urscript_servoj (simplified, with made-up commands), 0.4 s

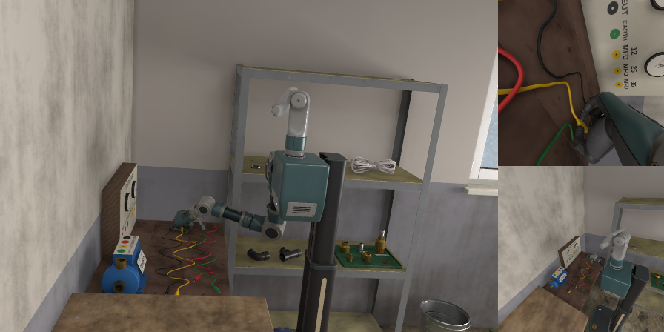R joints -7 19 22 103 3 -56 -28, 448 -481 9, 1 -59 -81, 100 4 -1, 1, tips 17 34 106, 20 57 108, 6 44 63, -10 41 57, -22 42 52. Torso joints 746. Base. Camera 414 1512 851, -13 -96 -24, -99 11 8
servoj([-0.1216, 0.3271, 0.3903, 1.7939, 0.0448, -0.9783, -0.4934])
rq_move(252)
set_thumb([0.017, 0.034, 0.106])
set_index([0.020, 0.057, 0.108])
set_middle([0.006, 0.044, 0.063])
set_ring([-0.010, 0.041, 0.057])
set_little([-0.022, 0.042, 0.052])
set_torso([0.746])
set_base([0.000, 0.000, 0.0000])

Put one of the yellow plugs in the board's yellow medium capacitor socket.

servoj([-0.1177, 0.3374, 0.3938, 1.8239, 0.0522, -1.0150, -0.4943])
rq_move(255)
set_thumb([0.018, 0.041, 0.104])
set_index([0.020, 0.050, 0.105])
set_middle([0.006, 0.045, 0.062])
set_ring([-0.010, 0.043, 0.056])
set_little([-0.021, 0.042, 0.051])
